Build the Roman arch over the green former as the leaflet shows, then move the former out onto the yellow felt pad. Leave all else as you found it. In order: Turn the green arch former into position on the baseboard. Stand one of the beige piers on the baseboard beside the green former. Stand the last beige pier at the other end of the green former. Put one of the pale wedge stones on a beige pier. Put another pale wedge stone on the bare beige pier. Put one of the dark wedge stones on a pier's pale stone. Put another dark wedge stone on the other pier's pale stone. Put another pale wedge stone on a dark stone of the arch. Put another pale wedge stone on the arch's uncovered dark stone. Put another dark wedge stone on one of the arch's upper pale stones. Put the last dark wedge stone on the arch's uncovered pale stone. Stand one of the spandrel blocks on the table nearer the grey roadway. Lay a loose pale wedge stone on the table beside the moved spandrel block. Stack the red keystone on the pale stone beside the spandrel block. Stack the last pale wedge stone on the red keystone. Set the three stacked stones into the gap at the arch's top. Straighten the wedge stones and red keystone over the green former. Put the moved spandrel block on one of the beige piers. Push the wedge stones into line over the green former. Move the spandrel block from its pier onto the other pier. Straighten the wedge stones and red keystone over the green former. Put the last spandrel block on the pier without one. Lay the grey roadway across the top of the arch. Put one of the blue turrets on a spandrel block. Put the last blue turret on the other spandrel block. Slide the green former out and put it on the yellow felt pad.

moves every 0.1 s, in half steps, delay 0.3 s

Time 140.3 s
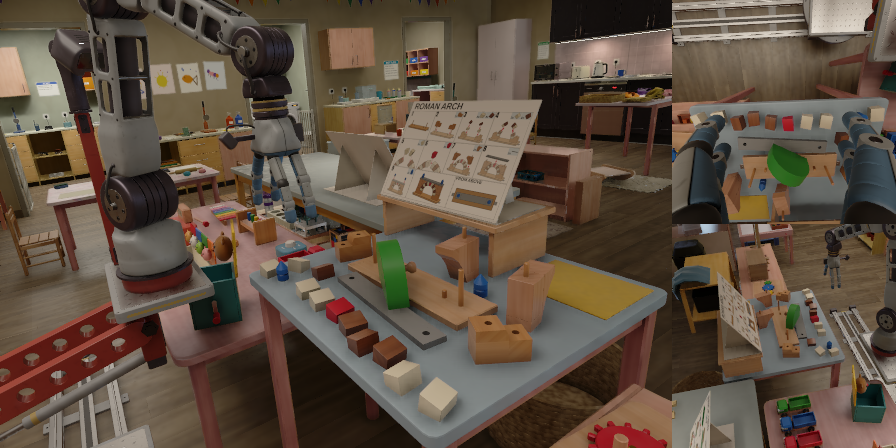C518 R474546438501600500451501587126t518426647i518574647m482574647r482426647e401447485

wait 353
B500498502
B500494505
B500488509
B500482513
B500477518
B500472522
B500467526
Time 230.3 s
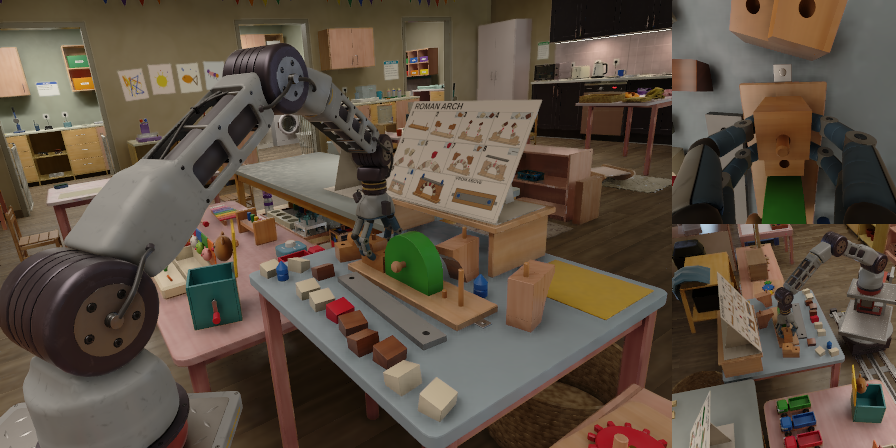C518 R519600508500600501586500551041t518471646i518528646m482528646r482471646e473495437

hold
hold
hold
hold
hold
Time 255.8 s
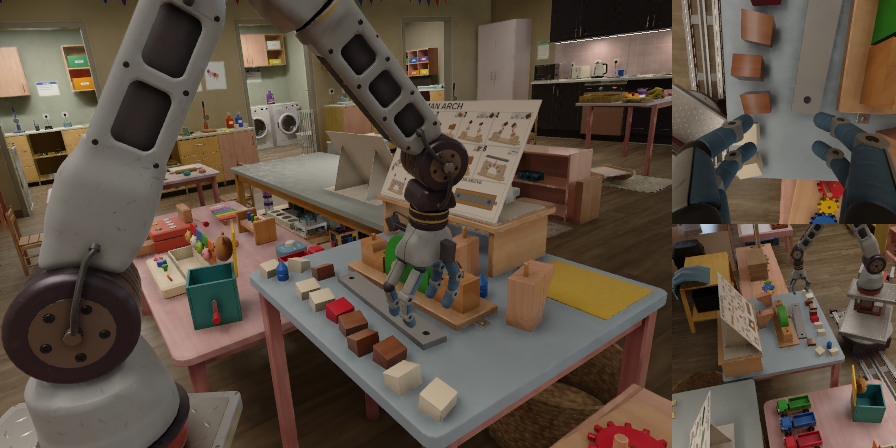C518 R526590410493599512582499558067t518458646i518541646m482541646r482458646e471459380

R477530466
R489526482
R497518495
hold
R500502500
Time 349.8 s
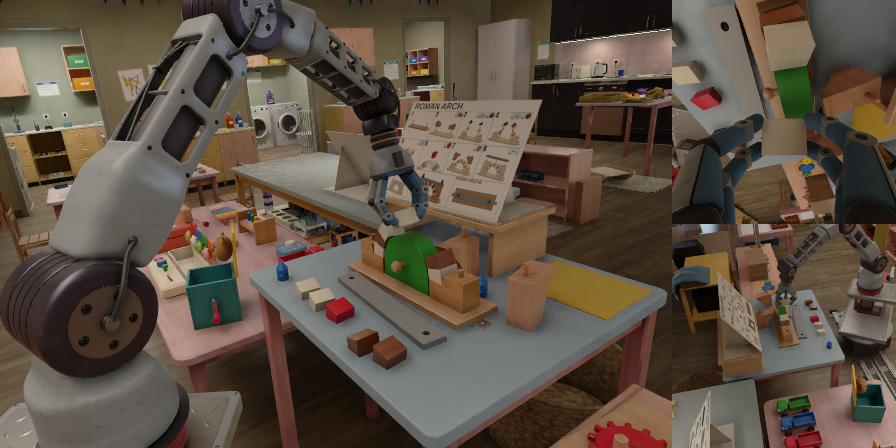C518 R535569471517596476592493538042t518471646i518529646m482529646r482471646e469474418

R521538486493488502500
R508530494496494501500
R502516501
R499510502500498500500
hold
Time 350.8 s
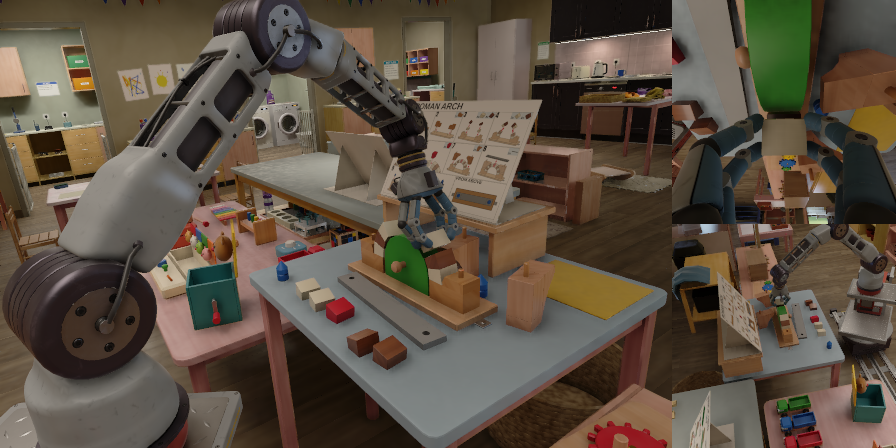C518 R545579465518594471586499551042t518471646i518529646m482529646r482471646e476480420

hold
hold
hold
hold
hold
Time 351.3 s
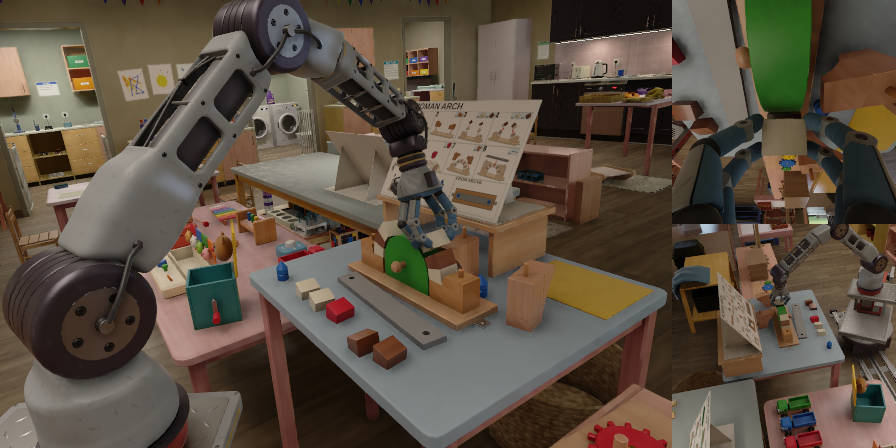C518 R545579465518594471586499551042t518471646i518529646m482529646r482471646e476480420

hold
R500506500500498500500
R498512499498496499500
R498514499
R499512502500498500500
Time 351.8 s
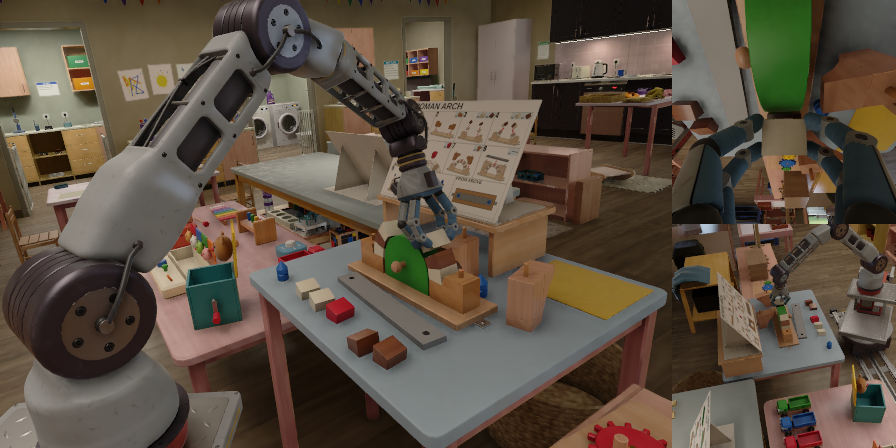C518 R545579465518594471586499551042t518471646i518529646m482529646r482471646e476480420

R502508501
R500506500
hold
hold
hold
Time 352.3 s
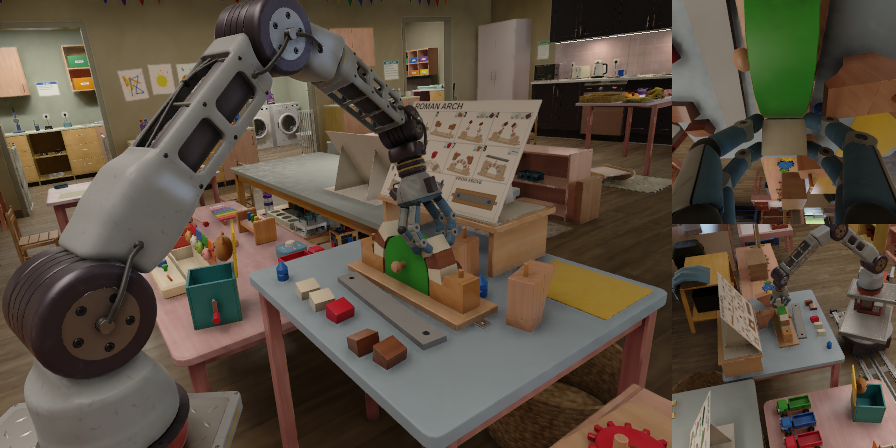C518 R545582465519594471585499553042t518471646i518529646m482529646r482471646e477481421

hold
hold
hold
hold
hold
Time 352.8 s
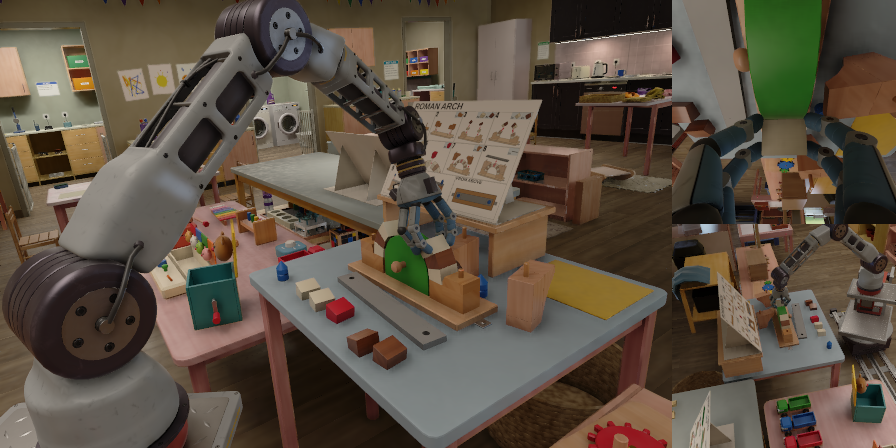C518 R545582465519594471585499553042t518471646i518530646m482529646r482471646e476481421

hold
hold
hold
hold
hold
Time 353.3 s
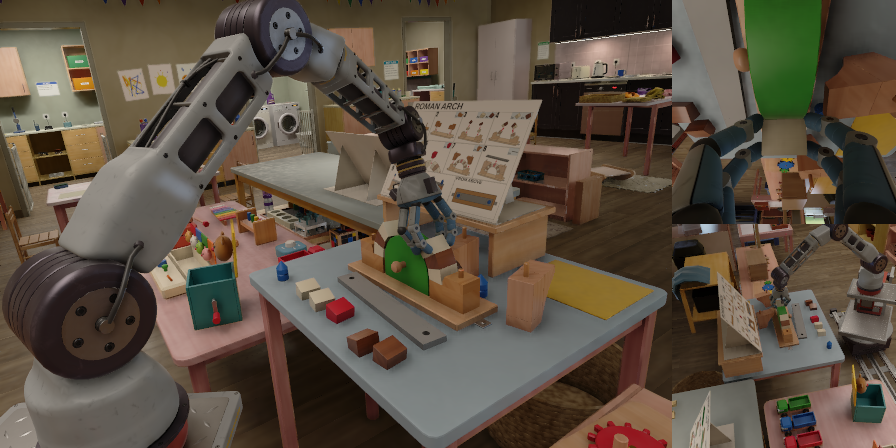C518 R545582465519594471585499553042t518471646i518530646m482529646r482471646e476481421

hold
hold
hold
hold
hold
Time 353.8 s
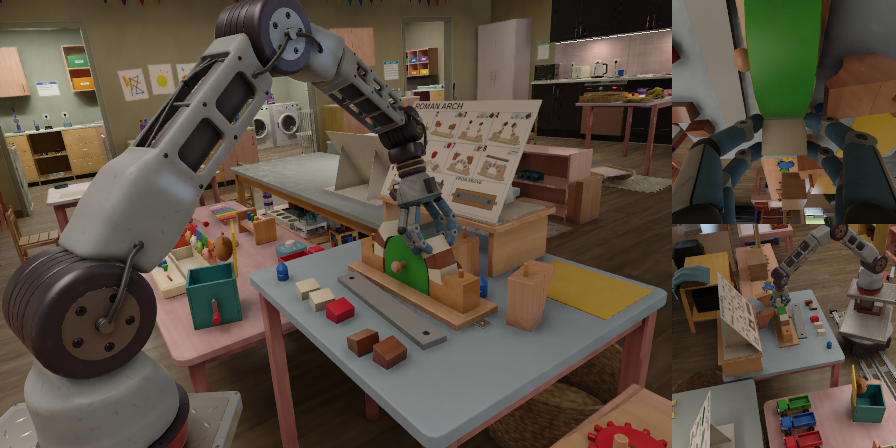C518 R545582465519594471585499553042t518471646i518530646m482529646r482471646e476481421

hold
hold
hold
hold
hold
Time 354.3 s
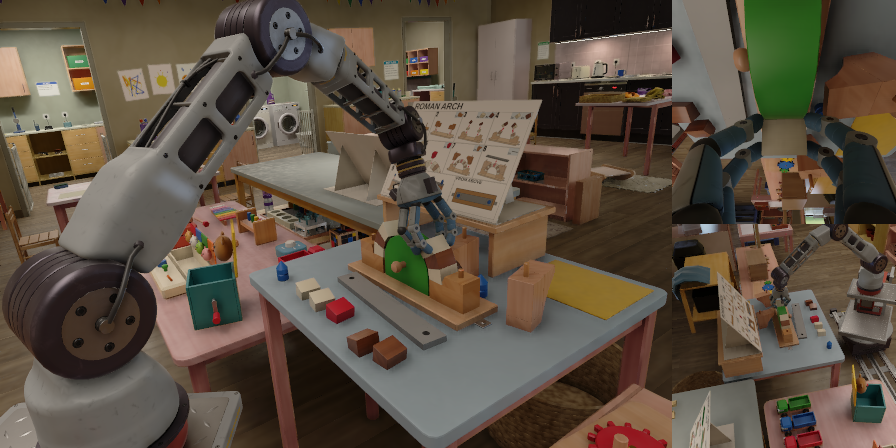C518 R545582465519594471585499553042t518471646i518530646m482529646r482471646e476481421

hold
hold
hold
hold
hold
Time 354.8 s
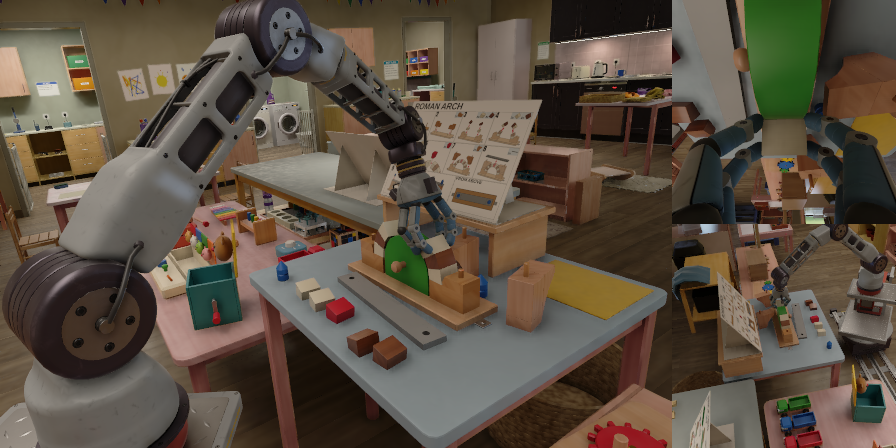C518 R545582465519594471585499553042t518471646i518530646m482529646r482471646e476481421

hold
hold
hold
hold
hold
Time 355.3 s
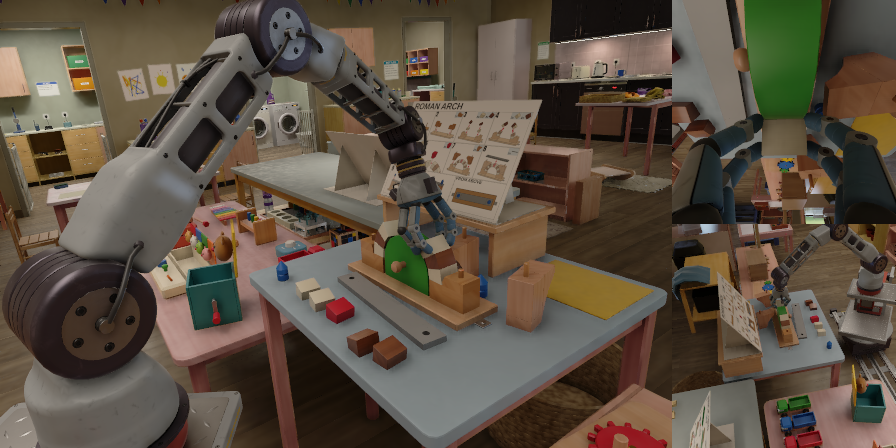C518 R545582465519594471585499553042t518471646i518530646m482529646r482471646e476481421

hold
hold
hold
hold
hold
